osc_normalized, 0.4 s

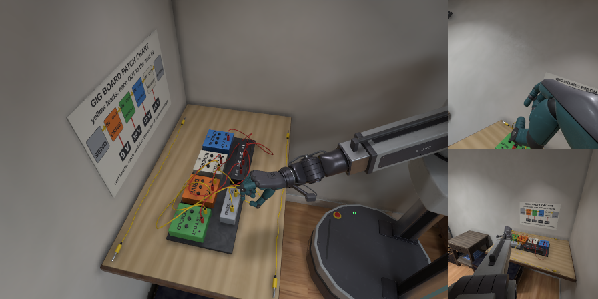R 644 412 235, 50 57 -65, 65 25 72, 9, tips 18 28 104, 18 68 106, 7 36 86, -9 31 79, -18 32 70. Base. Camera 548 820 902, 25 -64 -72, -94 -34 -1

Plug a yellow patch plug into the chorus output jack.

[-0.189, 0.144, -0.109, -0.084, 0.127, -0.004, 0.81, 0.000, 0.000, 0.000, 0.000, 0.000, 0.000, 0.000, 0.000, 0.000, 0.000, 0.000, 0.000, 0.000, 0.000, 0.000, 0.000, 0.000, 0.000]
